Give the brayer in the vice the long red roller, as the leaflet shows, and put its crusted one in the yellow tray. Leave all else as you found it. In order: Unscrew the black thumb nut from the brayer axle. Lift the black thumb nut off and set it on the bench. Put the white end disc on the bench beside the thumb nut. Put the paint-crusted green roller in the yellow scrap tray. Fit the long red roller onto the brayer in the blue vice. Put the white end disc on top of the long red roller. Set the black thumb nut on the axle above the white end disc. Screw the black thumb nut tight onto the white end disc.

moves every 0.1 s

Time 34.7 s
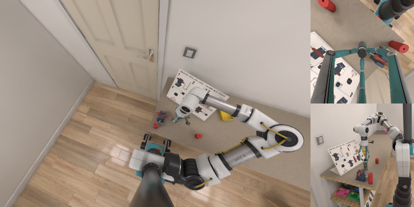C569 R543698298500600500403500525033t500477699i520512699m480511699e619608257

R498499499500498500500t500502500i498499500m502499500
R499499499500496500500t500504500i496498500m504498500
R499499499500494500500t500504500i496498500
R499499499500490499500t500501500i499499500
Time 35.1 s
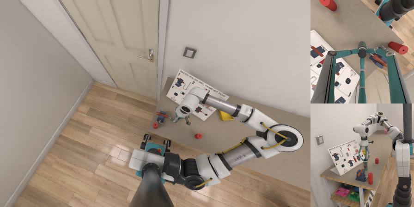C569 R543698298500600500402500522027t500480699i517510699m483510699e619608257

R499499499500473499500t500505499i493495498m507496498
R498499499500453500500t500507498i491494497m509495497e506512502
R499499499500438500500t500505498i493495497m507496497
R499499499500431500500t500506498i492494497m509497497
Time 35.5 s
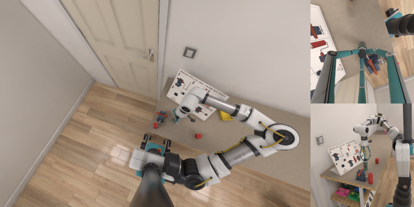C569 R543698298500600500405500469023t500482699i515510699m484508699e620611258

R499499499500429500500t500507497i490493496m511496496e507517503
R498498500500428500500t500507498m512495496
R499498500501428500500t500509498i489491496m513494496
R499498499501428500500t500509497i488490495m514494495e506517502
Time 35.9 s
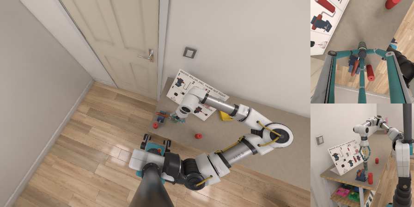C569 R543698298500600500458500409023t500483698i515510699m484508699e622616260

R499499499500427500500i487490495
R499499499500427500500t500510497i486490495m516493495e505515502
R499498500500428500500i486489494m516493494
R499498500500428500500
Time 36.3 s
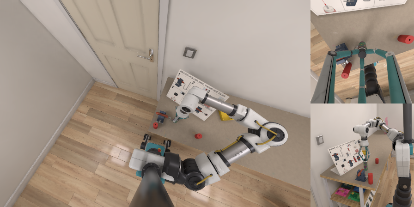C569 R543698298500600500539500408022t500483698i515510699m485508699e623621262

R499498500500428500500e504514502
R498499500500428500500
R499498499501428500500
R499498499500427500500e505513501
